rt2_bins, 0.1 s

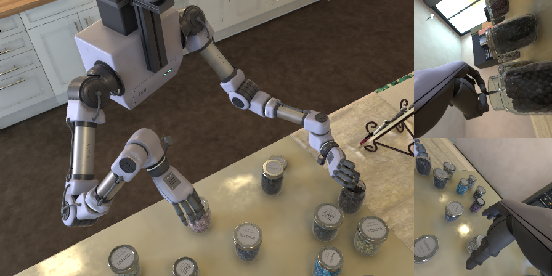R 423 -257 299, 0 0 -100, 100 0 0, 96, tips 15 -12 123, 26 105 124, 5 106 125, -16 106 122, -40 102 103. L 755 212 151, 99 3 -16, -9 93 -37, 0, tips 15 -37 109, 21 -52 110, 5 -44 67, -12 -42 59, -28 -39 54. Base. Camera 954 -699 1335, -46 48 -75, 77 63 -6

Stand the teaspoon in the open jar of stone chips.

0 128 128 128 128 128 128 0 128 128 128 128 128 128 128 128 128 128 128 128 128 128 128 128 128 128 128 128 128 255 128 129 129 129 128 129 128 128 128 128 128 128 128 128 128 128 128 128
